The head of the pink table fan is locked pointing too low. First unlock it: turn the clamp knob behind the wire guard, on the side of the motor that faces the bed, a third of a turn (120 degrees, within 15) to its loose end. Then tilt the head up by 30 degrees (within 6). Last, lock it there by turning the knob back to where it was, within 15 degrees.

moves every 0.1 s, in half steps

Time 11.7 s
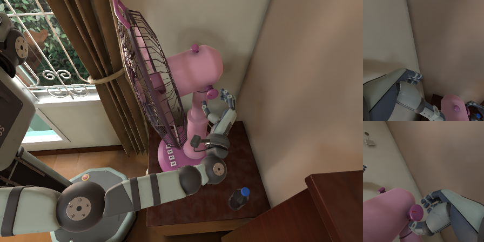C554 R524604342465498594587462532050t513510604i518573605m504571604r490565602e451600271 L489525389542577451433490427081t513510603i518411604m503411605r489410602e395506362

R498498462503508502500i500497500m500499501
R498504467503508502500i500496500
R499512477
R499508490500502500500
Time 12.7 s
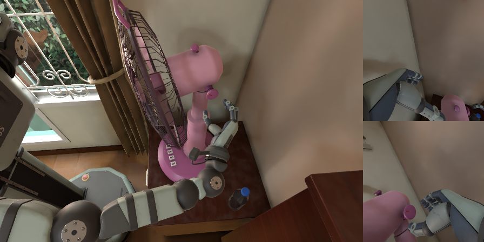C554 R525606336470496595589463526050t513508604i518570605m504570605r490570602e449603263 L489525389542577451433490427081t513510603i518411604m503411605r489410602e395506362

R492494498
hold
hold
hold
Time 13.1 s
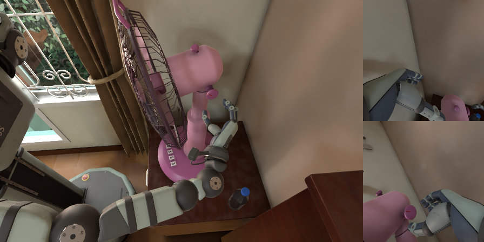C554 R524605335470496595589463526050t513508604i518570605m504570605r490570602e449604261 L489525389542577451433490427081t513510603i518411604m503411605r489410602e395506362

hold
R496500500
R496508500e501506510 L496498500e505508507
R496516500e501516507 Le506516515
R496522500e501524507 L498496499e503524523
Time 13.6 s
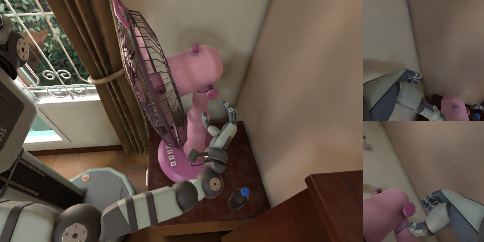C554 R524608336470496595589463526050t513508604i518570605m504570605r490570602e449605262 L489525389542577452433490427081t513510603i518411604m503411605r489410602e395508363

R496526500e502530505 Le503530527
R496532500e502534505 Le505534532
R497536498e501536507 Le506540535
R497536498e501538507 Le507540536
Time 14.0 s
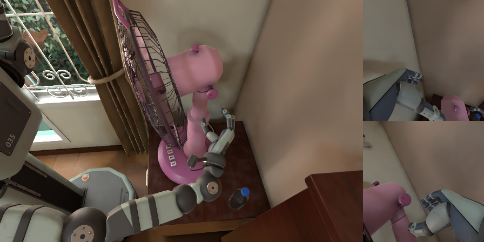C554 R524616336470496595589463526050t513508604i518570605m504570605r490570602e449613262 L489525389542577452433490426081t513510603i518411604m503411605r489410602e395515369

R496534500e501538507 Le510542540
R496532500e501536507 L496500500e511542538
R497528498e501532507 Le513538535
R497524498e501526507 Le513532530
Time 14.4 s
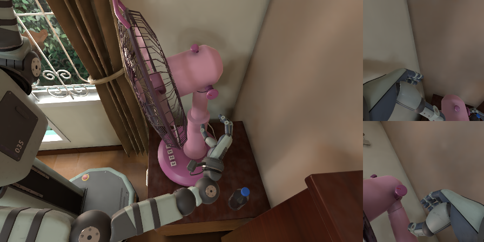C554 R524623336470496595589463526050t513508604i518570605m504570605r490570602e449621262 L489525389542577452433491426081t513510603i518411604m503411605r489410602e396523376

R497516498e501518507 Le511524522
R496510500e501512507
hold
hold
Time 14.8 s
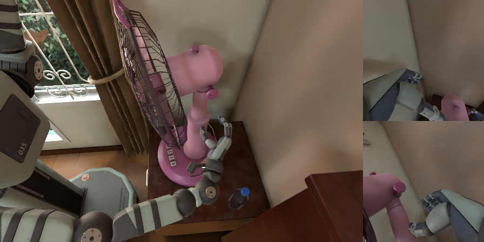C554 R524625336470496595589463526050t513508604i518570605m504570605r490570602e449624262 L489525389542577452433491427081t513510603i518411604m503411605r489410602e397527380

hold
hold
R488524500500502500500
R481552505500506500500
R471574511497510501500 L497500498498500499500
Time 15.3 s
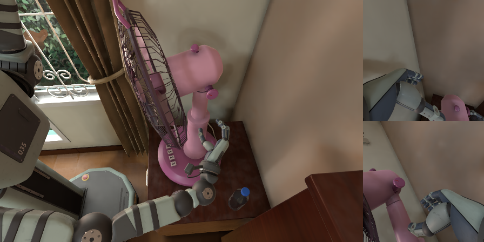C554 R523631336472496596589463525050t513508604i518570605m504570605r490570602e448627261 L489525389542577452433491427081t513510603i518411604m503411605r489410602e397527380

R462586515497512501500
R450590520499512502500
R442582525502510505500
R431572533503508506500
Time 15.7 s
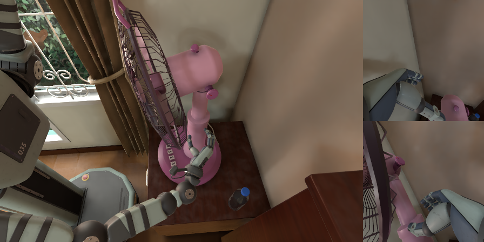C554 R513650341480496598592465518050t513508604i518570605m504570605r490570602e441639259 L489525389542577451433490427081t513510603i518411604m503411605r489410602e397526380

R425560541504506509500e453556499
R423548548507506513500e452554503
R422538557507506516500e458546513
R433526575505506516500e466536532
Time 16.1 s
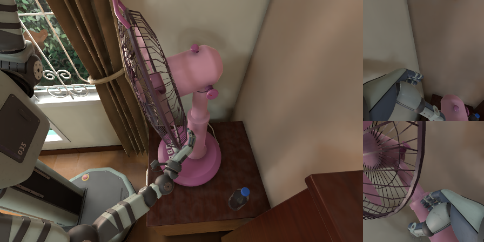C554 R497661352485491598596473512050t513508604i518570605m504570605r490570602e431650259 L489525389542577451433490427081t513510603i518411604m503411605r489410602e397526380

R451516587501508519500e475524553
R472508596498510520500
R487498601495512518500
R501488585495512513500
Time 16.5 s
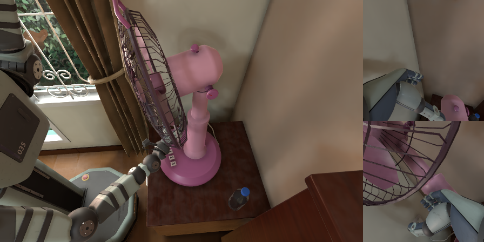C554 R491663372494490599599487505050t513508604i518570605m504570605r490570602e427653272 L489525389542576451433490427081t513510603i518411604m503411605r489410602e397526379

R505480565494508510500
R503472531
R501462507499502502500
R497466496
